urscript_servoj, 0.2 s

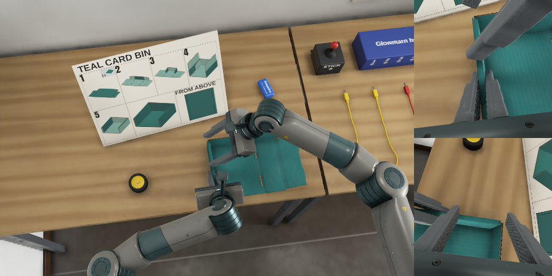R joints 83 6 -71 66 -87 73 -34, 715 151 892, 3 57 -82, 100 0 4, 80. L joints 64 35 -64 124 -142 100 71, 650 153 834, 64 0 -77, 0 -100 0, 9. Torso joints 560. Base. Camera 308 228 2096, 35 -6 -94, -16 -99 0
servoj([1.4500, 0.1119, -1.2357, 1.1569, -1.5148, 1.2772, -0.5942]) # right
rq_move(95) # right
servoj([1.1208, 0.6192, -1.1221, 2.1711, -2.4869, 1.7443, 1.2430]) # left
rq_move(236) # left
set_torso([0.560])
set_base([0.000, 0.000, 0.0000])

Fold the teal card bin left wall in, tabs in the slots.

servoj([1.4518, 0.1487, -1.2281, 1.1849, -1.5032, 1.2910, -0.5994]) # right
rq_move(175) # right
servoj([1.1206, 0.6188, -1.1222, 2.1715, -2.4862, 1.7448, 1.2439]) # left
rq_move(198) # left
set_base([0.000, 0.000, -0.0001])
